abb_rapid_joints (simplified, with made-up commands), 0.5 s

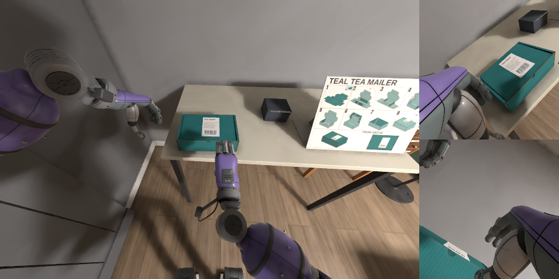R joints 23 23 -53 118 -83 -57 86, 448 -37 108, 86 0 -50, 50 -1 86, 48, tips 15 15 125, 21 79 125, 4 79 125, -12 78 122. L joints 80 61 -45 120 72 -76 32, 478 186 208, -13 -12 -98, -93 37 8, 59, tips 15 -10 124, 21 -84 126, 4 -84 126, -13 -85 121. Torso joints 421. Base. Head 0 50. Camera 168 0 518, 64 0 -77, 0 -100 0
T_ROB_R: MoveAbsJ [23.4,22.8,-53.3,118.4,-82.6,-57.2,85.6], v10, fine, tool0;
T_ROB_R: g_MoveTo 48.2;
T_ROB_R: Set_thumb [14.6,15.4,124.6];
T_ROB_R: Set_index [21.5,78.6,125.3];
T_ROB_R: Set_middle [4.2,78.6,125.2];
T_ROB_R: Set_ring [-12.1,77.5,121.7];
T_ROB_L: MoveAbsJ [79.9,61.1,-44.6,120.1,72.0,-75.9,32.1], v10, fine, tool0;
T_ROB_L: g_MoveTo 59.3;
T_ROB_L: Set_thumb [15.2,-9.7,124.1];
T_ROB_L: Set_index [20.9,-84.1,125.6];
T_ROB_L: Set_middle [4.2,-83.9,125.5];
T_ROB_L: Set_ring [-12.6,-84.8,121.5];
Set_torso [420.8];
Set_base [0.0,0.0,0.0];
Set_head [0.0,49.9];

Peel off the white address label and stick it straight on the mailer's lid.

T_ROB_R: MoveAbsJ [20.0,27.4,-51.5,127.4,-80.1,-57.8,81.6], v100, fine, tool0;
T_ROB_R: g_MoveTo 50.5;
T_ROB_R: Set_thumb [14.7,13.9,124.6];
T_ROB_R: Set_index [21.4,79.5,125.2];
T_ROB_R: Set_middle [4.2,79.5,125.1];
T_ROB_R: Set_ring [-12.1,80.2,121.7];
T_ROB_L: MoveAbsJ [80.1,61.0,-44.7,120.1,71.9,-76.1,32.3], v10, fine, tool0;
T_ROB_L: g_MoveTo 59.6;
T_ROB_L: Set_thumb [15.3,-9.5,124.1];
T_ROB_L: Set_index [20.9,-84.3,125.6];
T_ROB_L: Set_middle [4.2,-84.0,125.6];
T_ROB_L: Set_ring [-12.5,-85.0,121.5];
Set_base [0.1,0.0,0.0];
